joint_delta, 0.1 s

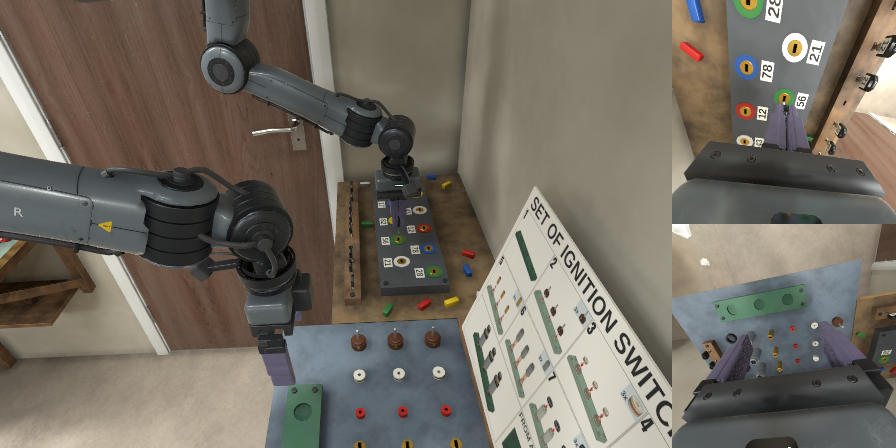R joints -58 16 -7 128 -6 -69 22, 90 -236 185, 0 0 -100, 0 100 0, 94. L joints -19 4 -12 89 -1 -70 103, 281 196 63, 0 0 -100, -100 0 0, 6. Torso joints 758. Base. Camera 211 -603 652, -8 80 -59, 99 2 -10

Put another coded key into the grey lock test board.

L502498503492496508499494 B500500500
